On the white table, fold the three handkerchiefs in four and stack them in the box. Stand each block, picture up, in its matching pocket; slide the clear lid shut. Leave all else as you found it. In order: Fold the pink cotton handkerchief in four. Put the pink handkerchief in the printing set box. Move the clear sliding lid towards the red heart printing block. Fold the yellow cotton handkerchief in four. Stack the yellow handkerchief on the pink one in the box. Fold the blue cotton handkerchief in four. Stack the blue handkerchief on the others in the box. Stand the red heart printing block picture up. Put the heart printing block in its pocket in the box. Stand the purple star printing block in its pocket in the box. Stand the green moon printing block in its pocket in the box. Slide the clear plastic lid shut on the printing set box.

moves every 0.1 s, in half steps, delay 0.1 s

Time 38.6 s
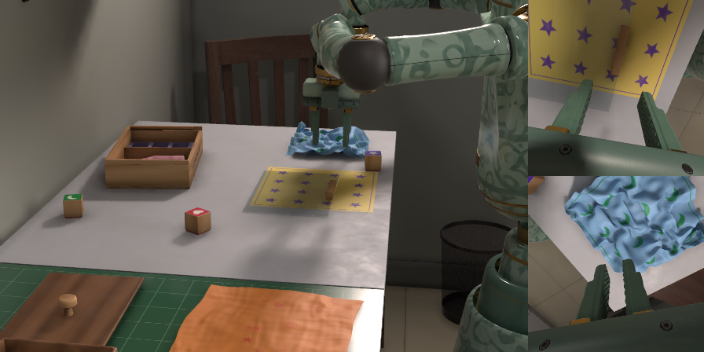C520 R552628761500600500413500549016e609572807 L533633672500600500598500483050e542575600

hold
L501528506
L503558514
L504582519500498500500
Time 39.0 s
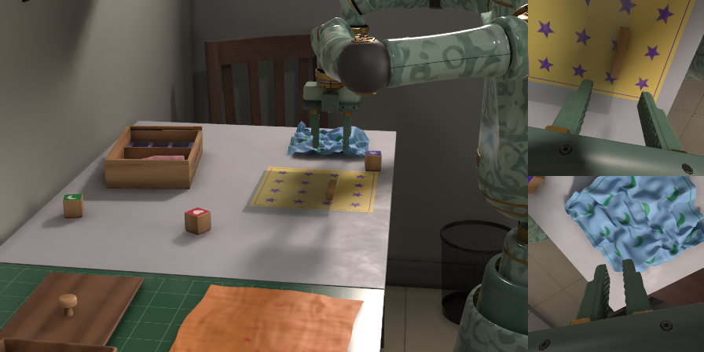C520 R552628761500600500413500549016e609572807 L533639673500600500598500483050e542579601

L504588519
L503578514
L502560508
L500548504
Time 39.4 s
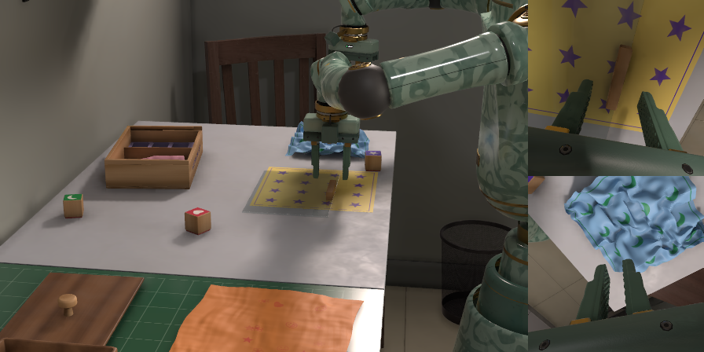C520 R552628761500600500413500549016e609572807 L534655676500600499599500483050e543589605

L500540500
L500524500
L502508499502500499500
hold
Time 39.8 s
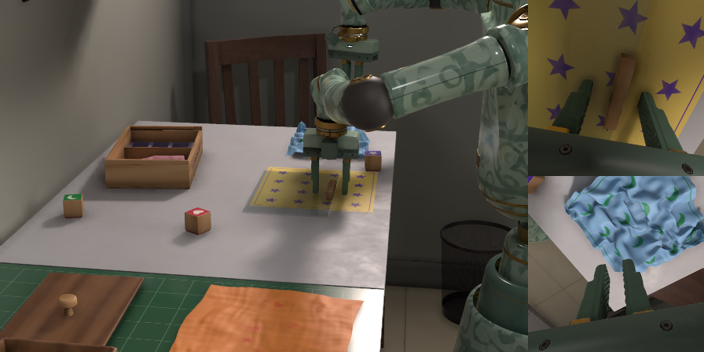C520 R552628761500600500413500549016e609572807 L533661676500600500599500483050e544593606

hold
L500498500500500500460
L500498500500500500460
L500498500501500502468
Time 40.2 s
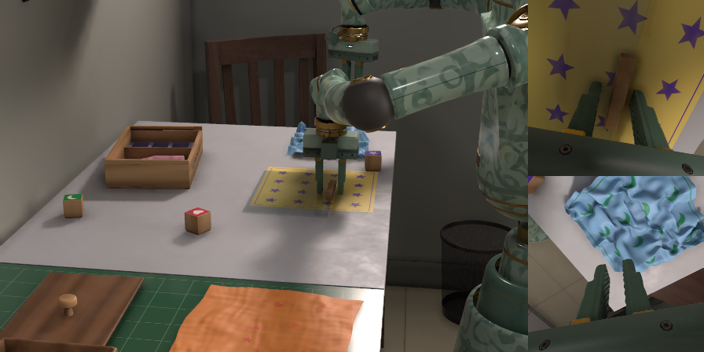C520 R552628761500600500413500549016e609572807 L533661676500600500599500483017e544593605

hold
L502494499
L502472495
L499450482
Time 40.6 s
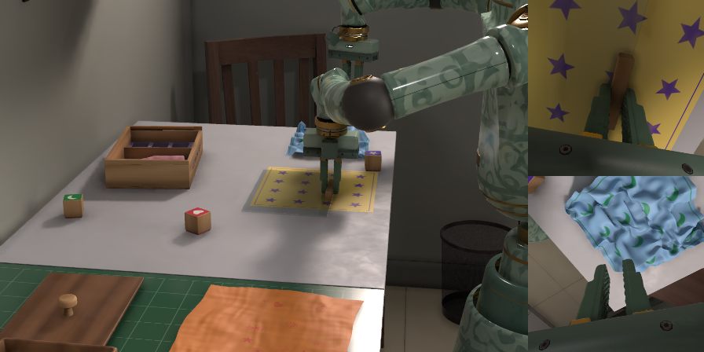C520 R552628761500600500413500549016e609572807 L533659676500600501599500483013e544592604

L495454446
L490472407
L484488381
L483496370
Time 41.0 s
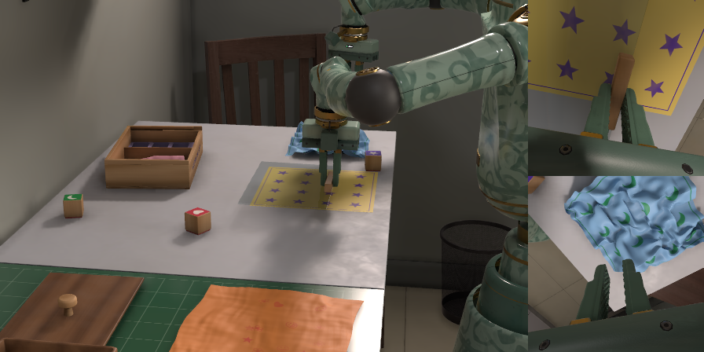C520 R552628761500600500413500549016e609572807 L531652659500600501599500483013e547587588

L484500369
L484500369498500501500
L483500375
L485502387
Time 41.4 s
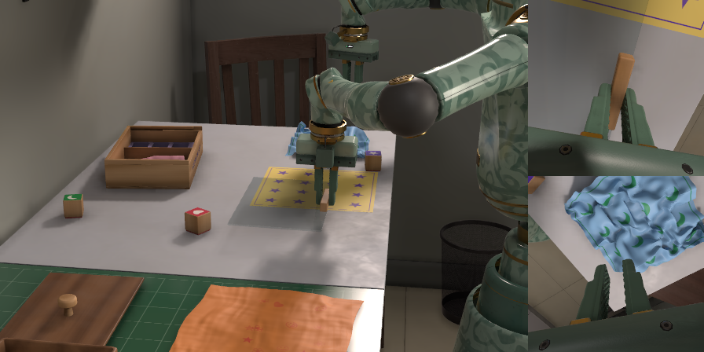C520 R552628761500600500413500549016e609572807 L528652631500600501599500483013e559585566

L489516415
L493530447
L495538475498500501500
L499538494
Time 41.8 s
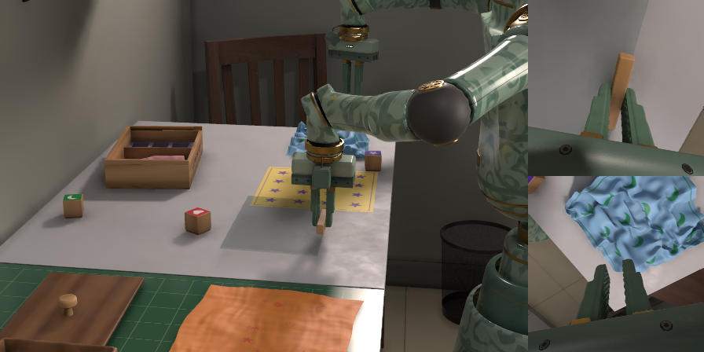C520 R552628761500600500413500549016e609572807 L526658618501600500599500483013e565586559

L500524500
L501508502
hold
hold
R491502475500494500540 L502500499500500500527
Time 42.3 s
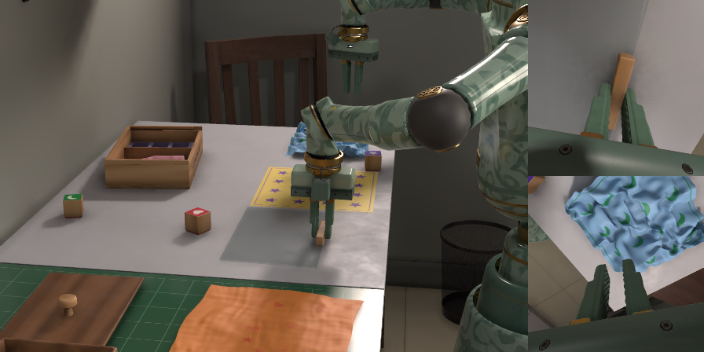C520 R552628761500600500413500549016e609572807 L526661618500600500599500483013e565587560

R478504448500488500540 L502494499
R464506419500482500540 L499474498
R456508401500478500518 L501446502
R453510391500476500500 L503418517
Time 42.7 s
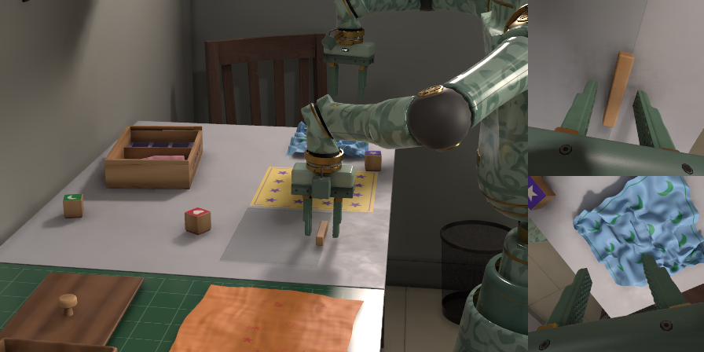C520 R547629749500600500408500540070e594574799 L526658618500600500599500483040e565585559

R451508388500476500500 L501404534
R451508392500476500500 L497410564
R455508402499478503500 L495428590
R467506424499482503500 L494454609
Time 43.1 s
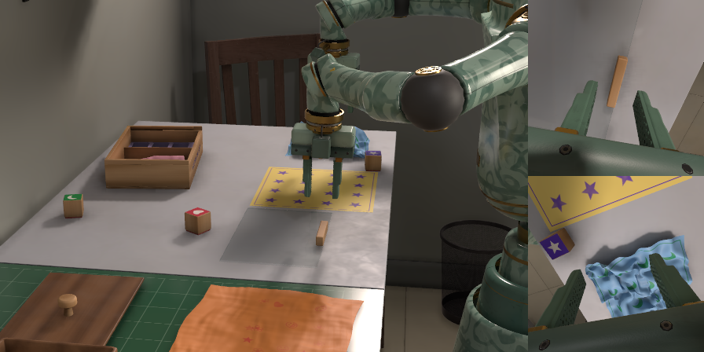C520 R537631728501600500403501525070e580575787 L526641626500600501599500483040e561579562

R478502448498488501500 L494472618
R488500475 L495484615
L494488604500498500500
L496490580
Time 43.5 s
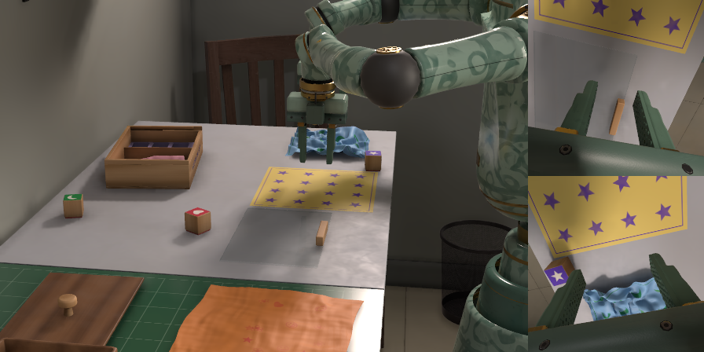C520 R532632716501600500401501516070e572576776 L524634652500600500599500483040e546575586

L498492554
L500498525
hold
hold
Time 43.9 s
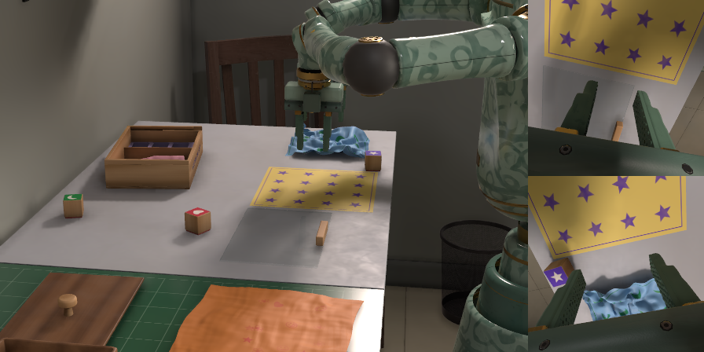C520 R532632717500600500401500516070e572576777 L523632662500600500599500484040e543574592

L500498500
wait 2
R498526485500500500460 L502526512500500500488
R496556468500500500460 L503556526
R494586456500500500479 L505586538
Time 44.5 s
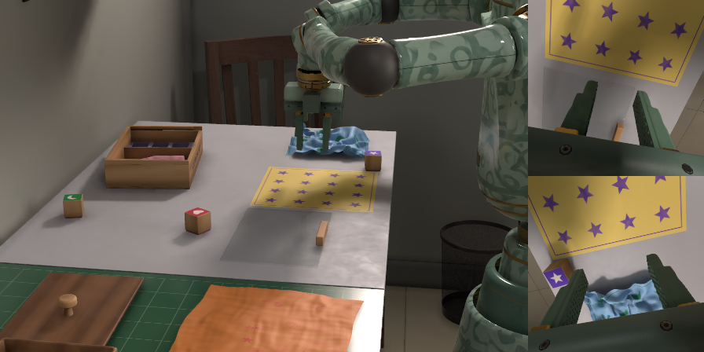C520 R532634715500600500401500516050e572577776 L523634663500600500599500484031e543576593

R493598451 L504598541500498500500
R497596463 L504594532
R498580480 L502580515
R499558494 L503558505
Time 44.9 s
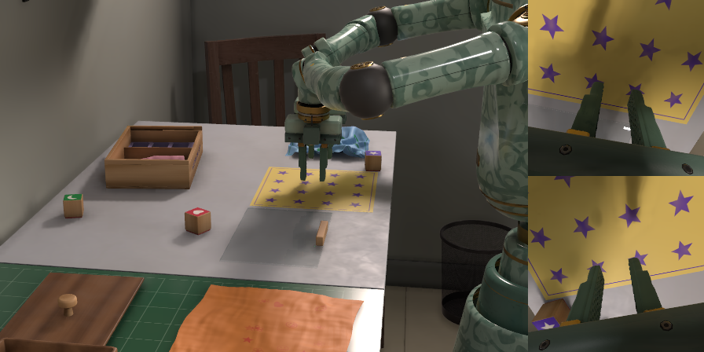C520 R531656706501600500401501516029e570592766 L524656671501600499599499485028e544590603

R501538497 L501538502
R502518499 L500518500
hold
R501504502
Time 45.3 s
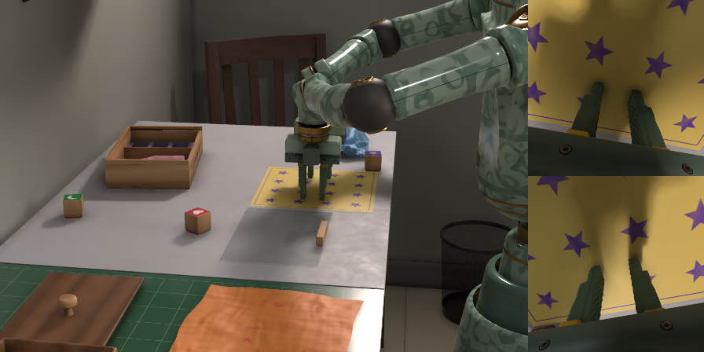C520 R531662706500600500401500516029e570595765 L524663671500600500599500485028e545593603

hold
R501504502500500500490 L502504499500500500490
R501504502500500500490 L502506499500500500490
R501506502500500500490 L499506498500500500491
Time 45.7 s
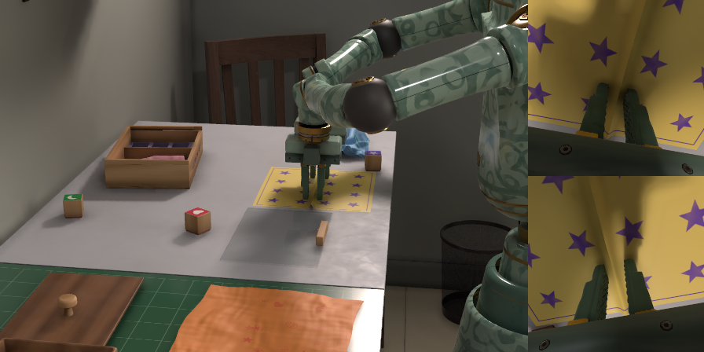C520 R531662706500600500401500516019e570595765 L524663671500600500599500485018e545593603

R500506500500500500491 L499506498500500500491
R500506500500500500495 L499506498500500500495
hold
hold
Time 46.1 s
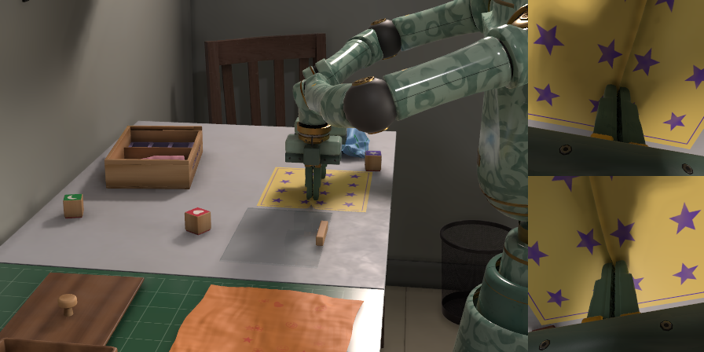C520 R531662706500600500401500516002e570595765 L524663671500600500599500485002e545593603

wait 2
R492480502 L493482499
R484454504 L485454502
R477428504 L478428505
R474416503501500502500 L473418506501500502500
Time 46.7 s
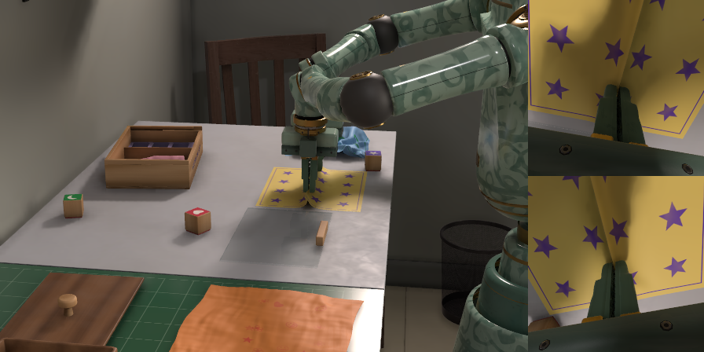C520 R528654706500600499401500516002e569590765 L521654672500600500599500485002e543588603

R463412504503500510500 L463412507501500511500
R457418505505500522500 L457416505503500521500
R474436503507500537500 L477436504504500537500
R501462502508500548500 L503462498507500549500
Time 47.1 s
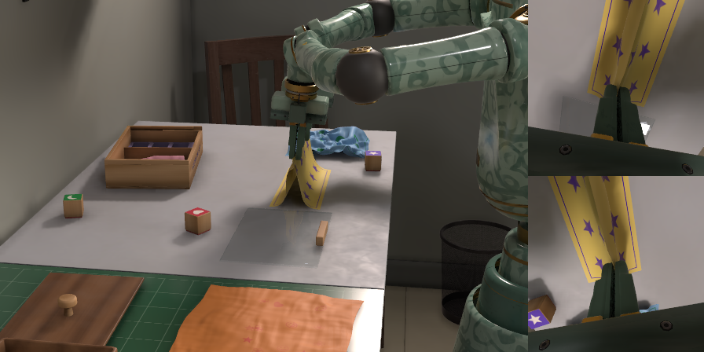C520 R520639707489599502402489516002e567582765 L514639673489599501598511485002e542580603

R535498497510500554500e519514535 L537500493509500557500
R559528490509500557500e521540525 L559528490511500556500
R567546488508500551500 L568546490508500548500
R563552490507500542500 L564550492506498540500
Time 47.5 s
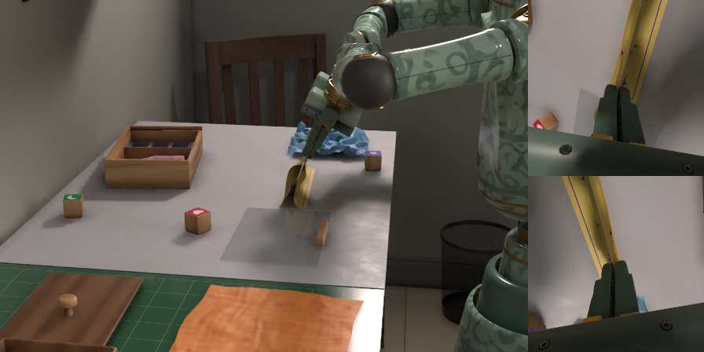C520 R530641706448585509416447513002e571587772 L524642671448585508584553487002e544584596

R554554490506500536500 L555554492506498536500
R546552493504500532500 L546554493506500531500
R539548492503500521500 L540548494504500520500
R533546493 L534544495
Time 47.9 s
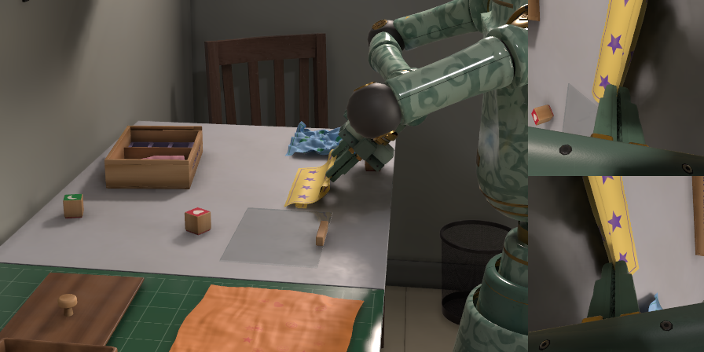C520 R540652704431571511430430511002e574599769 L534653670430571511570570489002e547597598

R525542495 L526540497
R520534498 L520536498
R513520499 L512522498
hold
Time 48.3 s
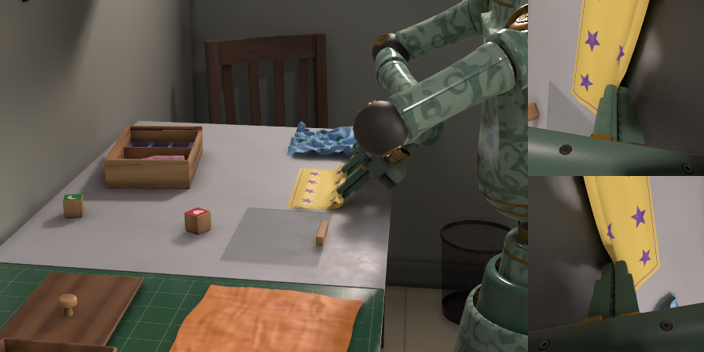C520 R545659703430571511430429511002e576605767 L539660670430570511570571489002e549603599

hold
R500500500
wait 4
L499500498
hold
hold
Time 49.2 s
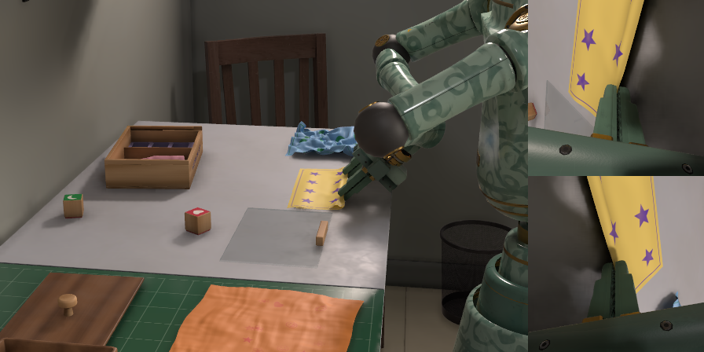C520 R545659703430571511430429511002e576605767 L538660669430571511570571489002e549602598

hold
R500494500500500500514 L501494502500500500514
R502488499499500498500 L503488501499500498500
R512478498497500490500 L513478499499500489500
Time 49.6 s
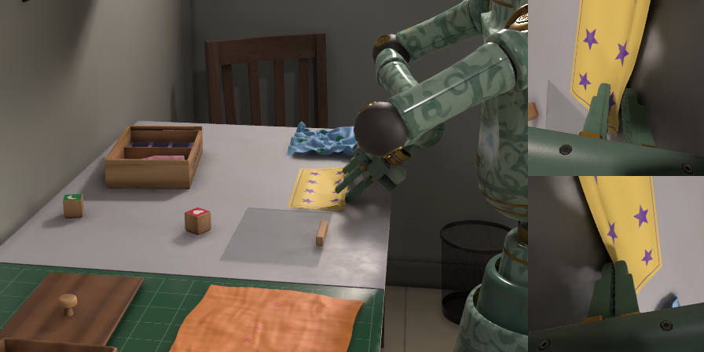C520 R545659703430571511430430511002e576604767 L538659669430571511570571489016e549602598

R521468497497500479500 L520468496497500479500
R521460497495500462500e483454511 L522460495494500464500
R516454496492502449500 L517452493492500452500
R509452491486518446500 L508436482490498446500
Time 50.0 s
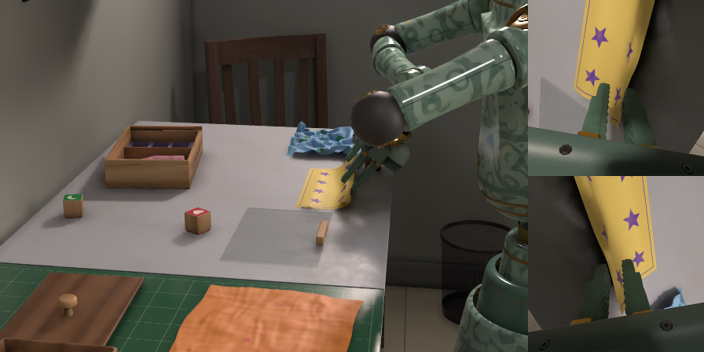C520 R549651702451587508415450514016e573596770 L542651668450586507585551487016e546594596

R499452482482538451500 L500420463494494448500
R491458475479562466500 L491418439496490461500
R487466473480580481500 L481426417500486475500
R484472472484588488500 L473448398501480481500
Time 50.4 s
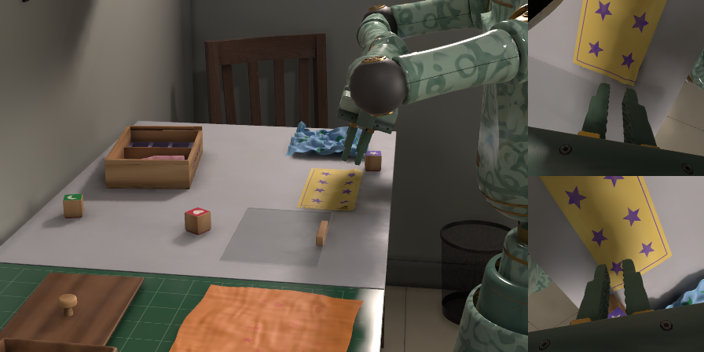C520 R547643699476597508416475548016e569587767 L541637659475597503596525491016e546581587

R482472471484588488500 L469468387500478479500
R481472470484588488500 L466482382498478480500
R481474470483588489500e487472473 L465488384499480482500
R483474469483584491500e491478480 L468490389499480482500
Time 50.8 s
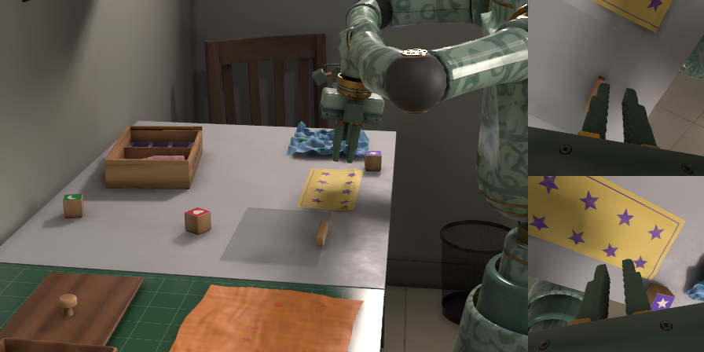C520 R543637693491599508462489592016e564578760 L535630635488599501599512506016e557574566

R483476470485576490500e492478482 L473490398498482485500
R487480477489558492500e495482487 L478492423499486489500
R492488486493538495500 L485496449498492492500
R496494493496520497500 L493498474498496497500
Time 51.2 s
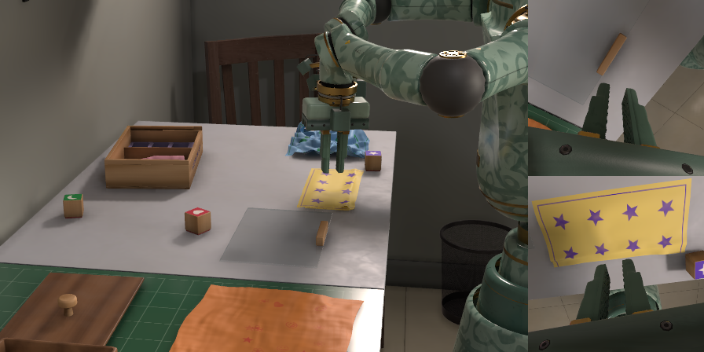C520 R540633687499600501510499599016e562573756 L529629616499600501598501518016e568573554

hold
hold
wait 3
R501500502
R502500503
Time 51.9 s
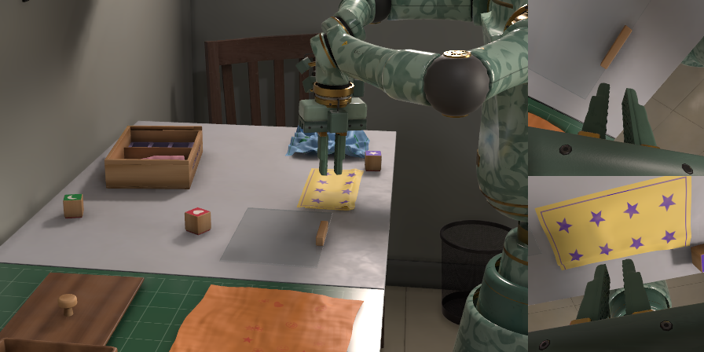C520 R540632686500600500516500599016e562572755 L529629614500600500598500519016e569572553

hold
hold
hold
R494528501500500500540
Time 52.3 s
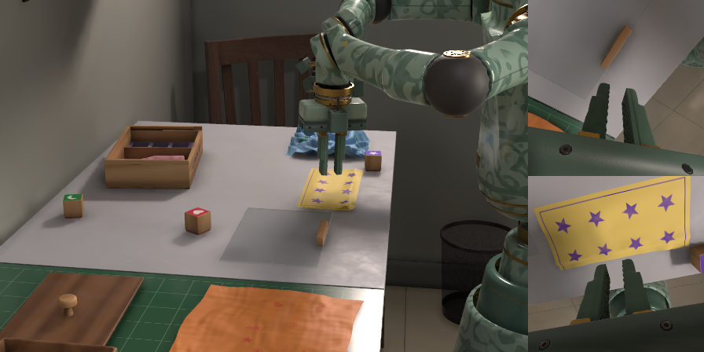C520 R540633687500600500515500599016e562573755 L529629614500600500598500519016e569572553

R489558504
R483588507498502501500
R482602508
R488596507500502500500
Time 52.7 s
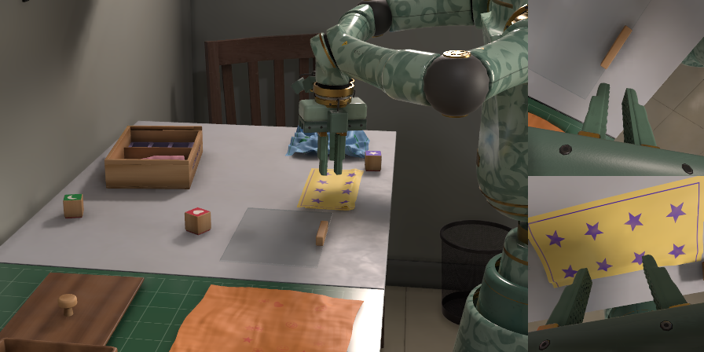C520 R537647688500600500516500599056e563580755 L529629614500600500598500519016e569572553

R495578503
R498556501 L502498499
R500536500
R502516499
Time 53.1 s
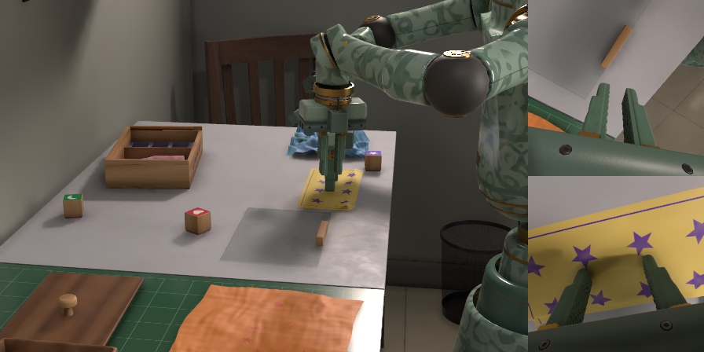C520 R536662688501600500517500599056e565591753 L529628614500600500598500519016e569572553

hold
hold
hold
R502508499500500500497
R502510499
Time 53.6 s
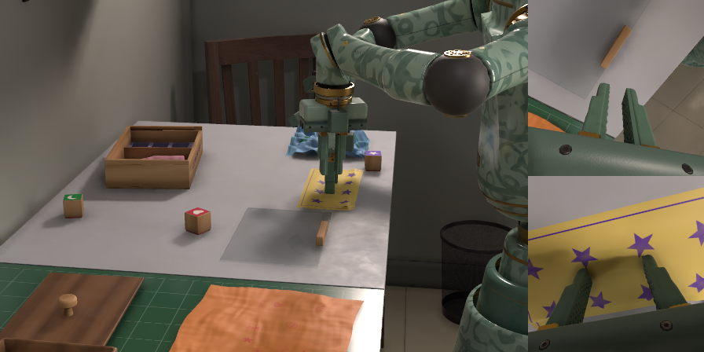C520 R536662688500600500517500599056e565592753 L529628614500600500598500519016e569572553

R501510502500500500497
hold
R501510502500500500497
hold
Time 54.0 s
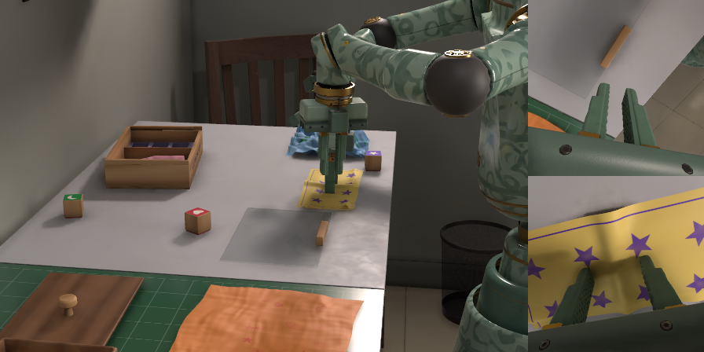C520 R536662688500600500517500599051e565592753 L529628614500600500598500519016e569572553

R503510501500500500497
hold
R501510502499500498497
hold
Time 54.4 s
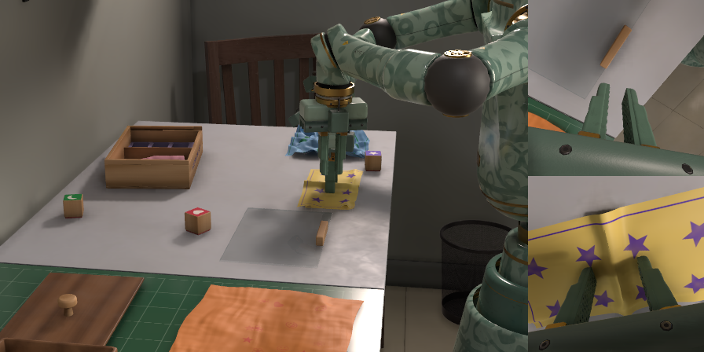C520 R536662688499600500517500599044e565592753 L529628614500600500598500519016e569572553

R501510502500500500497
hold
R503510501500500500497
hold
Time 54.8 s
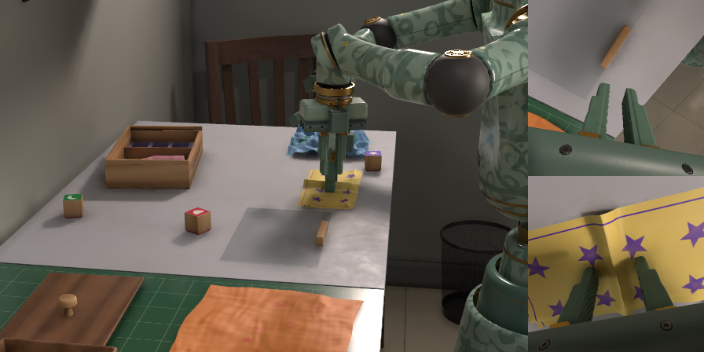C520 R536662688500600500517500599039e565592753 L529628614500600500598500519016e569572553

R503510501500500500497
hold
R503510501499500498497
hold
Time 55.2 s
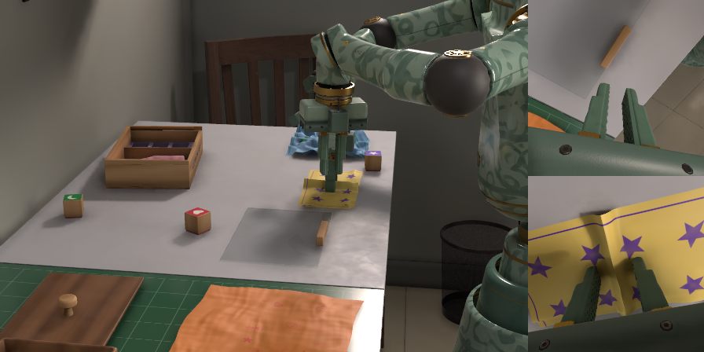C520 R536662688499600500517500599034e565592753 L529628614500600500598500519016e569572553

R501510502500500500497
hold
R502510499500500500497
hold
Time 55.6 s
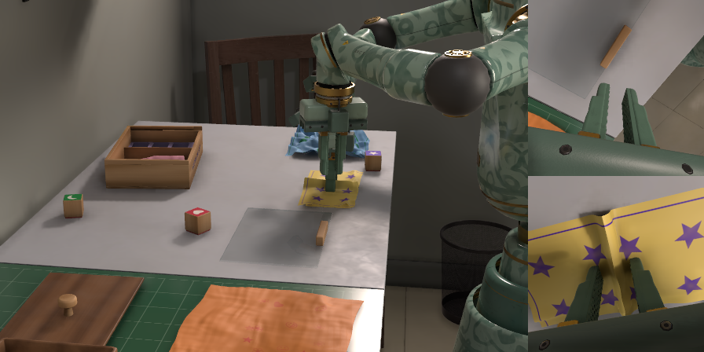C520 R536662688499600500517500599029e565592753 L529628614500600500598500519016e569572553

R503510501499500498497
hold
R501510502500500500497
hold
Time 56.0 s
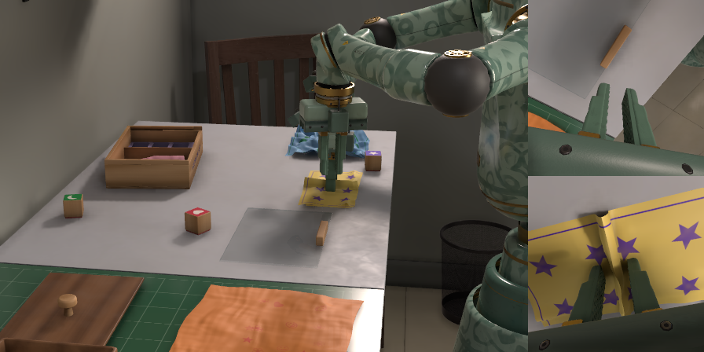C520 R536662688500600500517500599024e565592753 L529628614500600500598500519016e569572553

R503510501500500500497
hold
R503510501499500498497
hold
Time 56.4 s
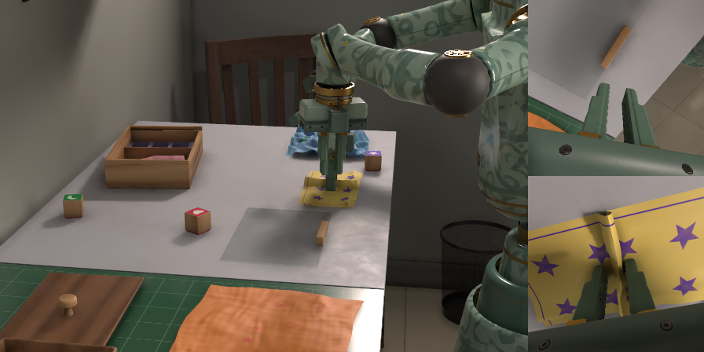C520 R536662688499600500517500599021e565592753 L529628614500600500598500519016e569572553

R501510502500500500497
hold
R502510499500500500497
hold
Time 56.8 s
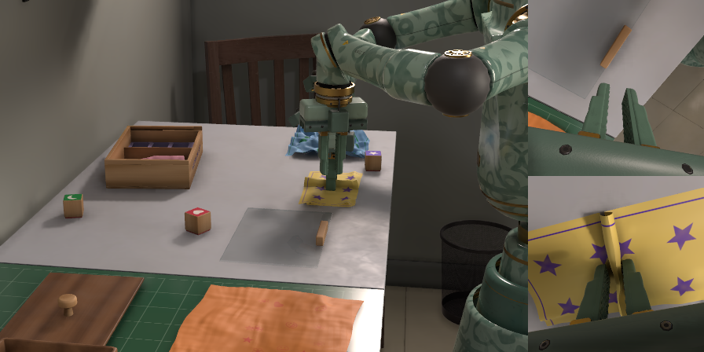C520 R536662688500600500516500599016e565592753 L529628614500600500598500519016e569572553

R501510502499502498497
hold
R503510501500500500497
hold
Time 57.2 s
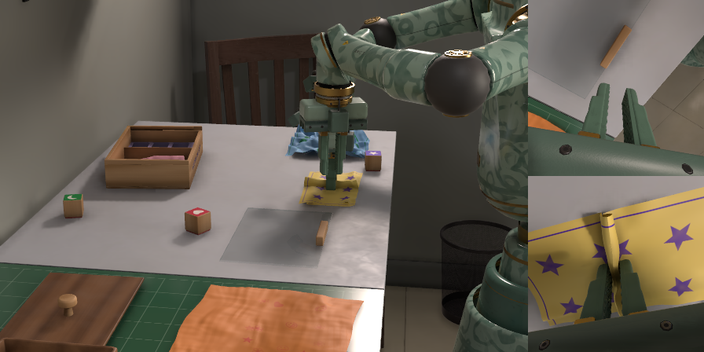C520 R536662688500600500517500599007e565592753 L529628614500600500598500519016e569572553

R502510499500500500497
hold
hold
hold
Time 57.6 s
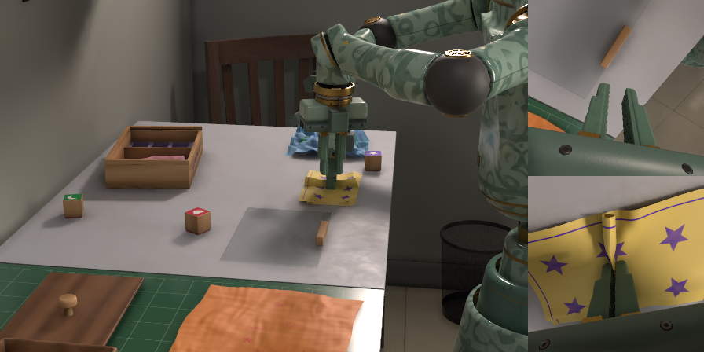C520 R536662688499600500517500599003e565592753 L529628614500600500598500519016e569572553

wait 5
R503484501
R503454501
R500426500
R501412502
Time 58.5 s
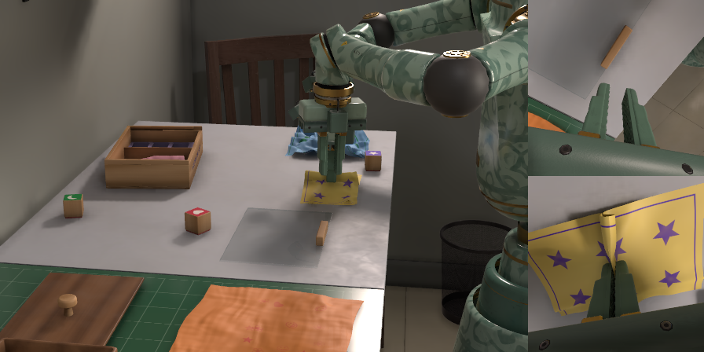C520 R536654688500600500517500599003e564587754 L529628614500600500598500519016e569572553

R498410505e494446510
R493412513e497448515
R481414531494506501500e507454537
R467418552485514506500
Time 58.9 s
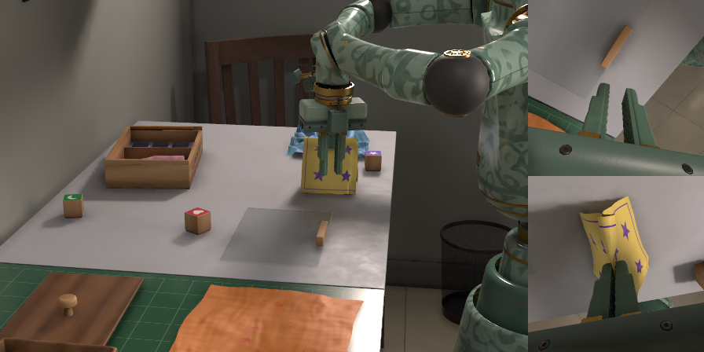C520 R535637690499600499517501598003e563578757 L529628614500600500598500519016e570572553

R452432575481516506500
R442450589479518507500
R437470597479518507500
R435482600480518509500
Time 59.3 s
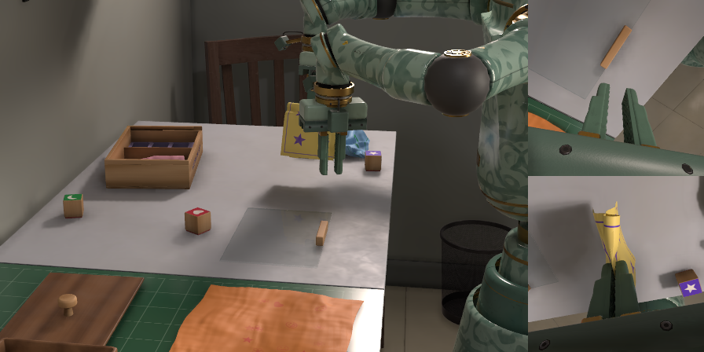C520 R524624707493599485529516594003e569573771 L529628614500600500598500519016e570572553

R434488603480518509500
R434492603482518508500
R434492603482518508500
R433492601482518508500
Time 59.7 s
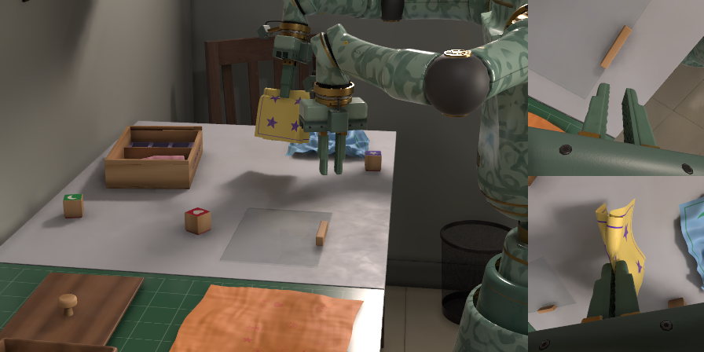C520 R508622732484594471541533585002e578577785 L529628614500600500598500519016e570572553

R435492598482518508500
R440492590482516508500
R456494568486512508500
R471498543493508504500
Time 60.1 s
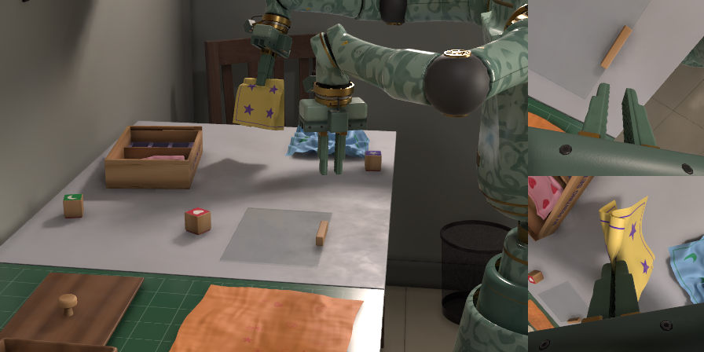C520 R496620751476589461548546575002e580579786 L529628614500600500598500519016e570572553

R486498519497506502500
hold
hold
hold
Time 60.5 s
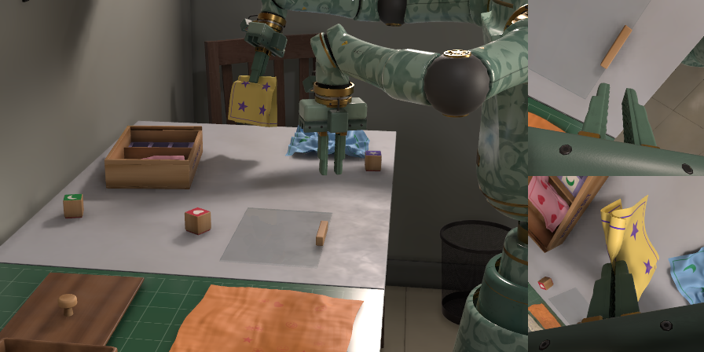C520 R494620753474588461549547573002e579579785 L529628614500600500598500519016e570572553

hold
hold
R501498497
hold
